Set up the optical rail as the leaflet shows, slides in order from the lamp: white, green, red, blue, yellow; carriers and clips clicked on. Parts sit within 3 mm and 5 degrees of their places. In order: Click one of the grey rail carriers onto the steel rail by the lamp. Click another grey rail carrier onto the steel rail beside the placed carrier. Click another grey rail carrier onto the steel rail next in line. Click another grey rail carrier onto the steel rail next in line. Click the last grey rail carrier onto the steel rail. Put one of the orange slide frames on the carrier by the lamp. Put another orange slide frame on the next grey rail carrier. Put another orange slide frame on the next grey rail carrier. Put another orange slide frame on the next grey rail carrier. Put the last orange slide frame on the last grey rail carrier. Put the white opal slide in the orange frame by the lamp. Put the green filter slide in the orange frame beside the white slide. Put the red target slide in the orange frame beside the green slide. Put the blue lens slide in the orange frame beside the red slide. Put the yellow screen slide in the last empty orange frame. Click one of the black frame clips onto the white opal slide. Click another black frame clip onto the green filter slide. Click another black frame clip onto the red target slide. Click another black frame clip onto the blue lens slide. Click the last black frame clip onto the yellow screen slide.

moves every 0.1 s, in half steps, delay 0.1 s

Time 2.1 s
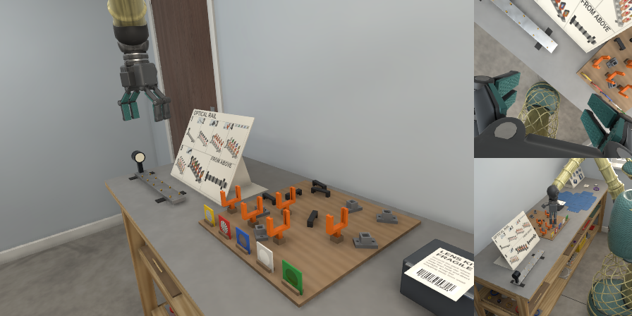C517 R439527458500600501585500448112e467413355

B542500503
B530500503
B515500502
hold
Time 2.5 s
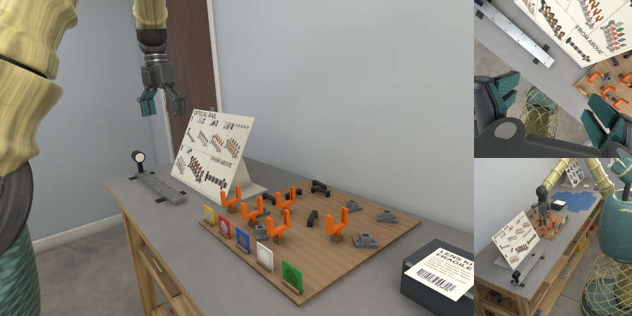C517 R445527470500600500586500449112e473413367

hold
hold
hold
R511506487500496500500
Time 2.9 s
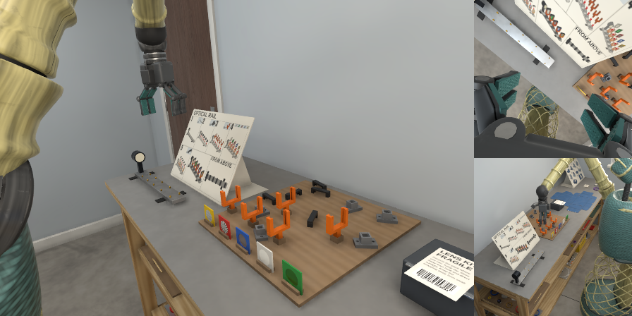C517 R445527470500600501586500449112e473413367

R519510469500490500460
R533518453500488500460
R544528443500486500460
R549532433500486500460e552506450
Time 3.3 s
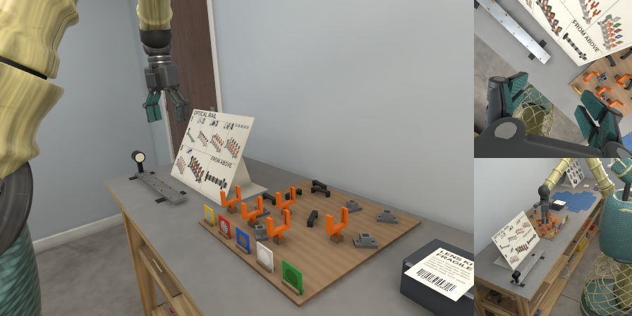C517 R452531461500600501590500457072e480413360

R554534425500486500468e557510442
R559534422500486500500e553510440
R559536422498486501500e550512439
R559536422497486499500e550516439
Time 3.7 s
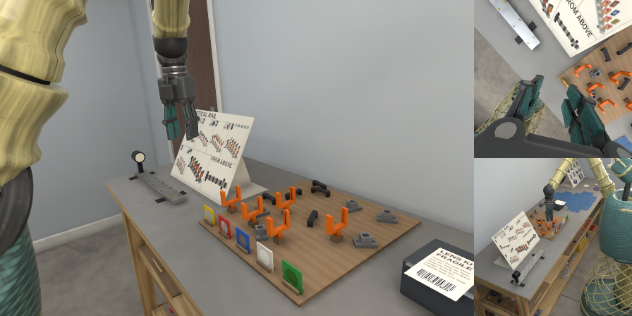C517 R465539444499600501594501467040e492415347

R560536424499486498500e549518437
R565536428499486498500e549520437
R569536431497486499500
R572536436498484501500
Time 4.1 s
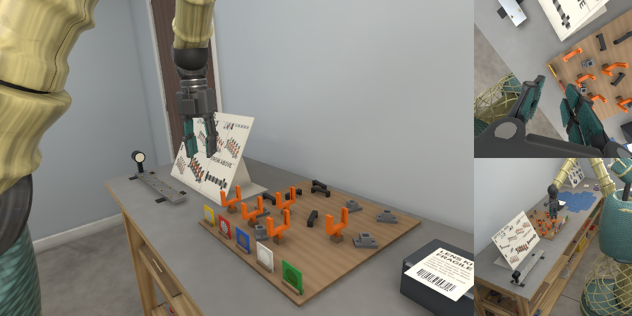C517 R479547428500600501597500477040e504420332

R576536443500484500500e550534439
R582538454499486498500e547538450
R586542465499486498500e547540462
R578556476499486498500e545542481
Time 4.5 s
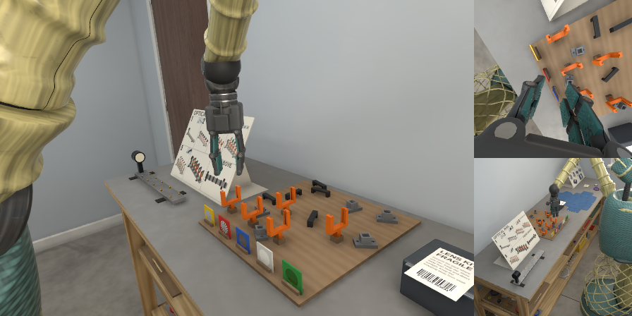C517 R497556417499600501599501489040e516429320

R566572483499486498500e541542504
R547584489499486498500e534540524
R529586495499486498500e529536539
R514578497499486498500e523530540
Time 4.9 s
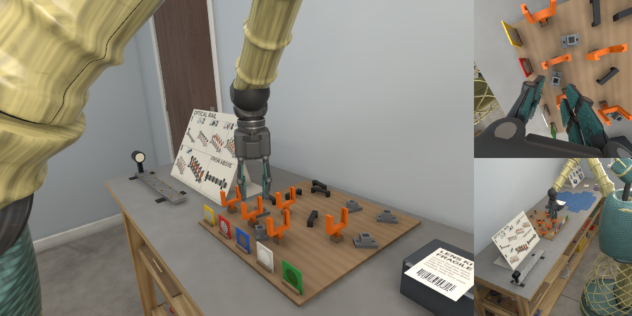C517 R508574414499600500600501500040e524439323

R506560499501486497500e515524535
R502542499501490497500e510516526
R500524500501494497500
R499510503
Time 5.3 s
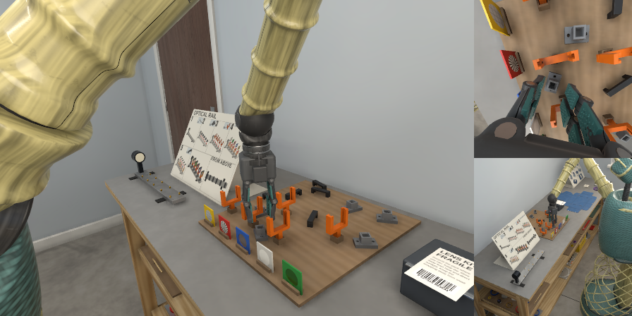C517 R509584414500600500600500508040e527443329

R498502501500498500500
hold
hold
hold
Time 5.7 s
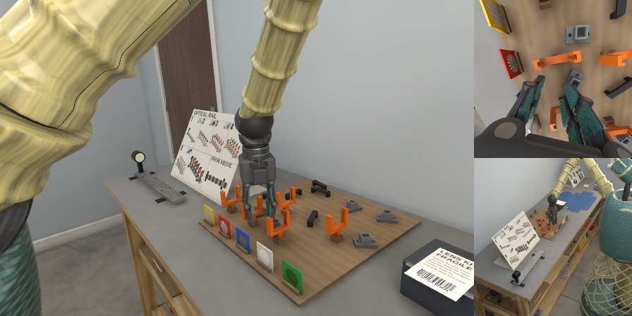C517 R509584414500600500600500509040e527443330

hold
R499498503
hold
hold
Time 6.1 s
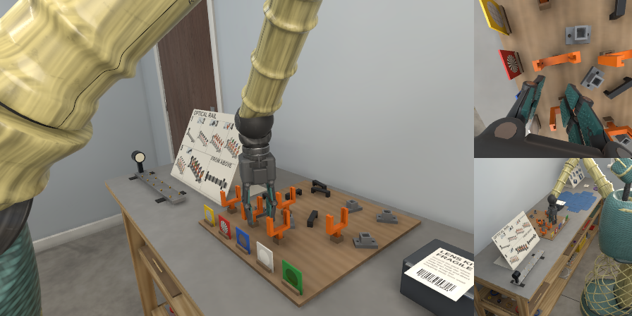C517 R509584414500600500600500509040e527443330

hold
R498482501500504500500
R501464502500508500504
R507444505500508500500e490484466
R516436512500510500500e493488463
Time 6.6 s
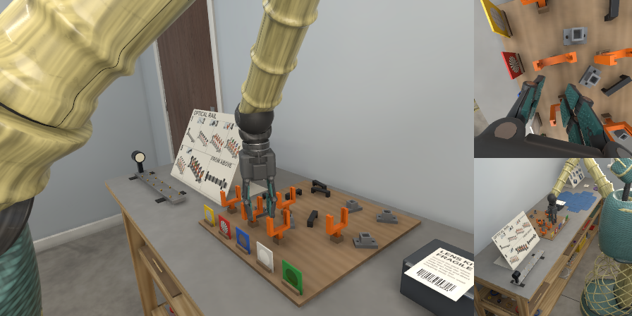C517 R509579414500600500600500505044e525440325

R540456526500512500500e500498484
R563484538500510500500e509514508
R568520542498510501500e518526531
R561544539500510500500e520532544
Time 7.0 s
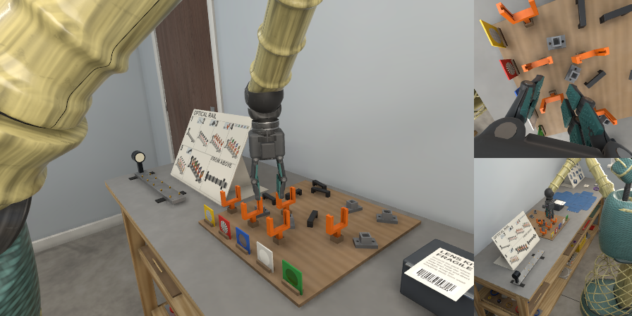C517 R520571421500600500600500497044e527443326

R544552528502510499500e516528544
R526548517501510497500e512522537
R511534507501508497500e506514527
R504522502502506499500
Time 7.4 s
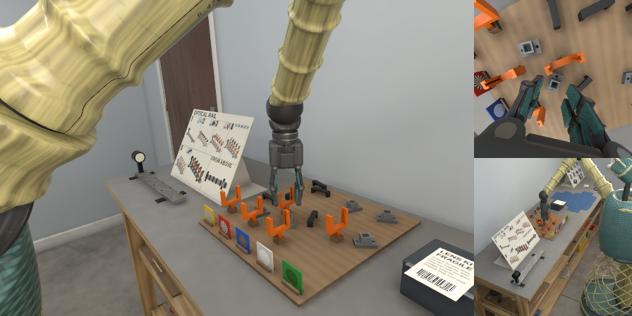C517 R528582426500600500599500490044e530448334

R500510500
hold
hold
R500508500
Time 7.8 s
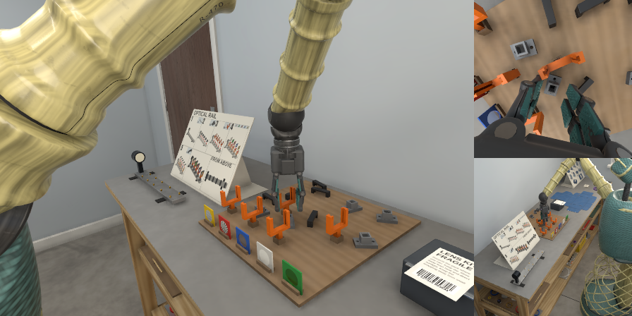C517 R529584426500600500599500488044e530448335

R499518498
R499524498500502500500
R499526498
R499526498
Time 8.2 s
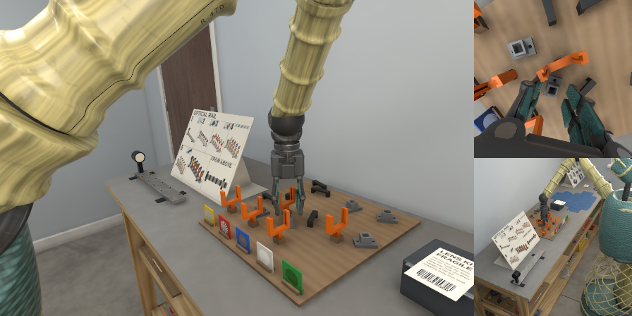C517 R529588426500600500599500487044e531450338

R499524498
R499520498
R500516500
R498510501500502500500e505508504
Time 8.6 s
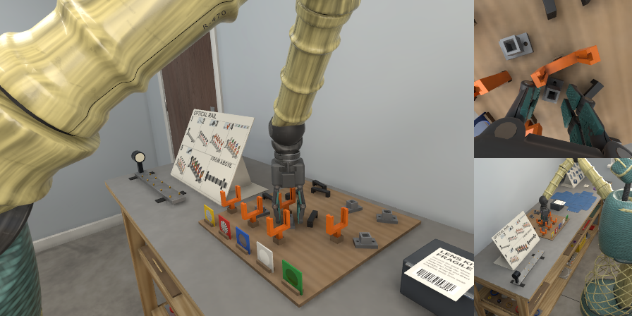C517 R529594425500600500599500487044e531452340

hold
hold
R500498500500500500460
R500498500500500500460
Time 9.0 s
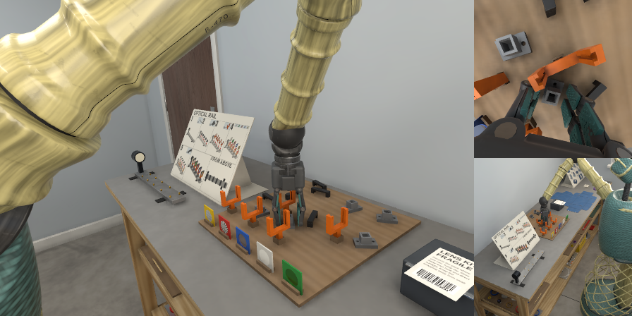C517 R529594425500600500599500486043e532452340

R498498501500500500462
hold
hold
hold
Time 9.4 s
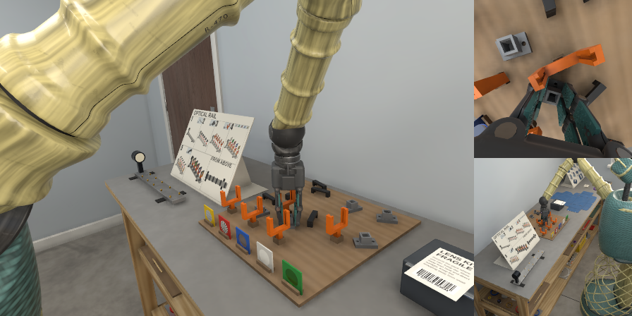C517 R529594425500600500599500486028e532452340

R500500500500500500516
hold
hold
hold
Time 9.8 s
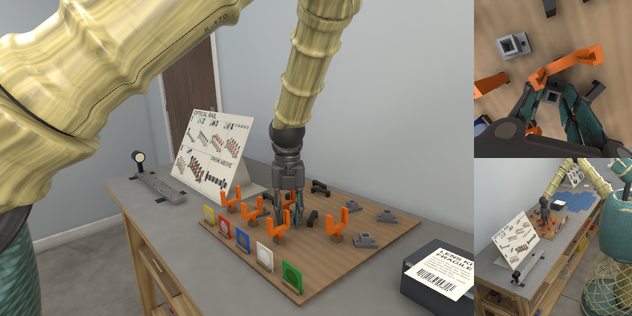C517 R529594425500600500599500486044e532452340

hold
hold
R498486501
R498472501
R497460499
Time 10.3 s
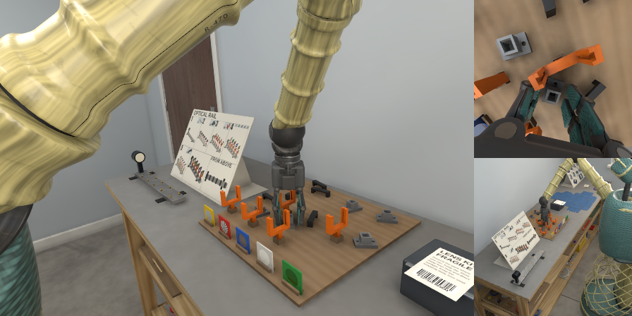C517 R529592426500600500599500486044e531451339

R499458498
R500468500e496490481
R498482501e499498489
R500492500e500498496
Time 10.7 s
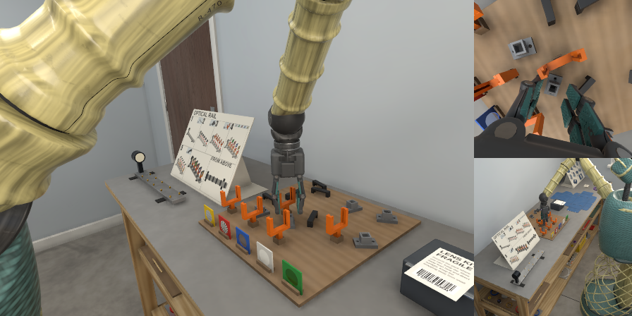C517 R529585425500600500599500486044e530448335

hold
hold
R498500501
hold
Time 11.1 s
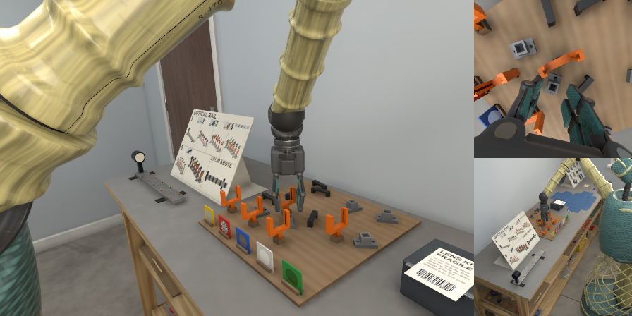C517 R529584425500600500599500486044e530448335

R500508500
R500516500
R501522502
R499522503
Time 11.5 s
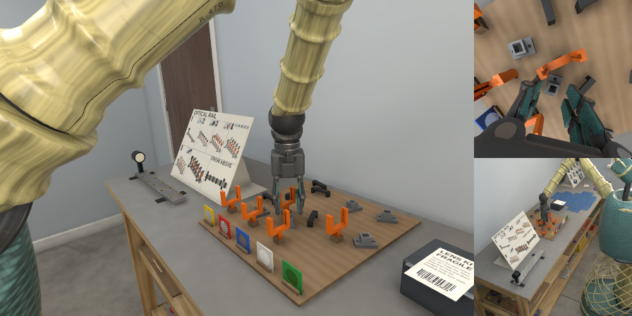C517 R529587426500600500599500486044e530449337

R498522501
R497522499e504512511
R500518500e505512509
R500514500e502508508
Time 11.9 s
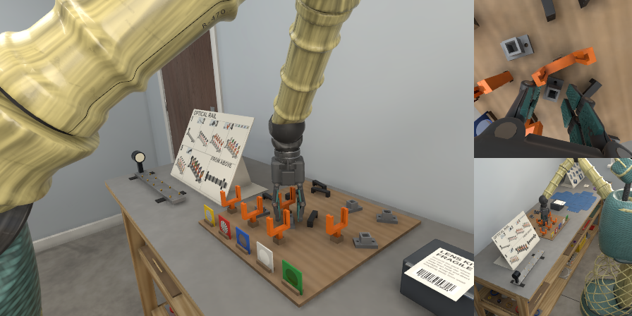C517 R529592426500600500599500486044e531451339

R500508500e501504506
Re501502502
hold
R497500499499500498460
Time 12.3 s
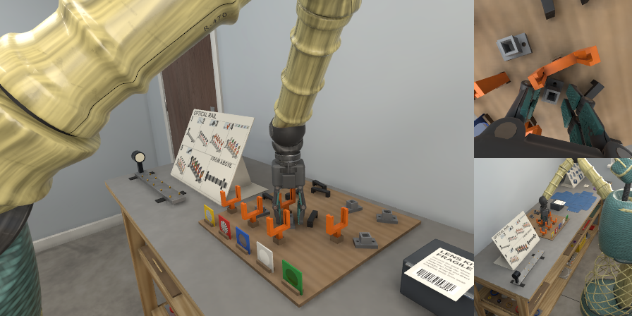C517 R529593426500600500599500486044e531452340

R498500501499500498460
R498498501500500500460
hold
hold
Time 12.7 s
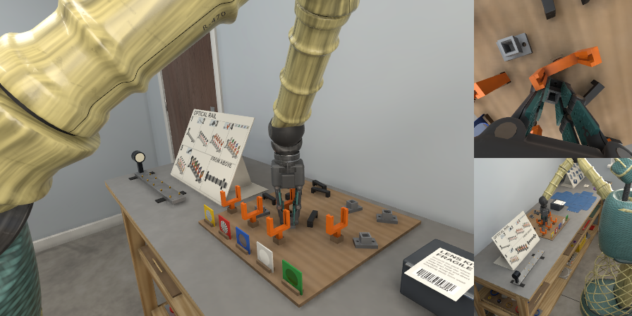C517 R529593426500600500599500486021e531451340

hold
hold
hold
hold
R500482500
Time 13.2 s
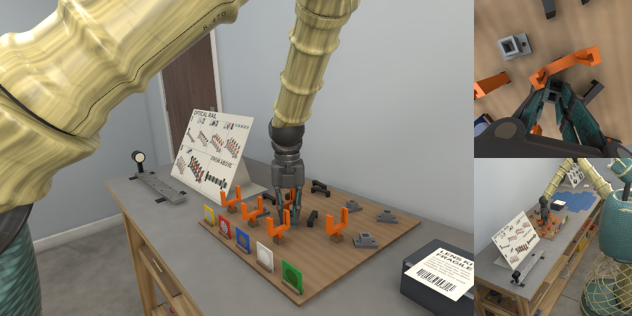C517 R529593426500600500599500486021e531451340

R498460501e495486475
R497436502500504500500e492478466
R497420502500508500500e484468463
R492408507498510501500e477462464
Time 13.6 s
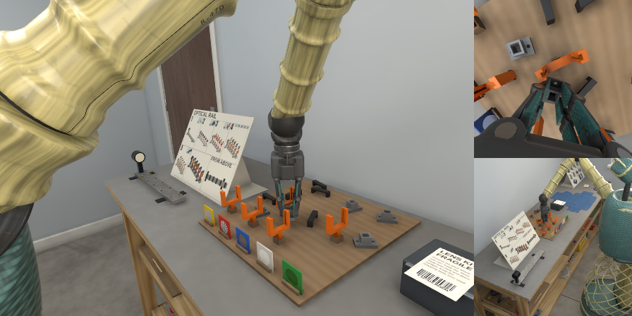C517 R529583426500600500599500484021e529446333

R488398511498510501500e472458467
R480396518499512498500e468456477
R471400526499512498500
R457412538498512501500
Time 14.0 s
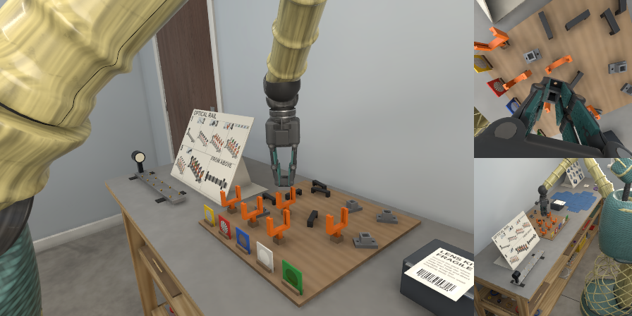C517 R525561429501600500597499475021e522437328

R445428552498512501500
R433454564500510500500e462470554
R424478569500510500500e464480566
R422500570500512500500e462486579
